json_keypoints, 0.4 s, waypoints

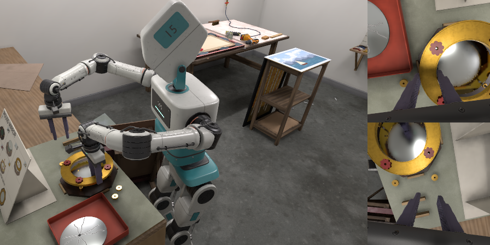R 556 -230 162, 0 0 -100, 99 -14 0, 42. L 452 28 90, 0 1 -100, 25 -97 -1, 43. Base. Camera 533 903 969, -41 -72 -56, -89 45 7
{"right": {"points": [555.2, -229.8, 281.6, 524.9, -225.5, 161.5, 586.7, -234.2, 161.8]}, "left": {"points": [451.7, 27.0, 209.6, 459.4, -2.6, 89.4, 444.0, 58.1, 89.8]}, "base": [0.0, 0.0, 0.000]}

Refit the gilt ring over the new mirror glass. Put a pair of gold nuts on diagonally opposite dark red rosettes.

{"right": {"points": [555.1, -229.9, 281.6, 524.8, -225.6, 161.5, 586.6, -234.3, 161.8]}, "left": {"points": [451.0, 27.1, 196.3, 457.8, 1.5, 76.3, 444.8, 52.7, 76.3]}, "base": [-0.1, 0.0, 0.000]}
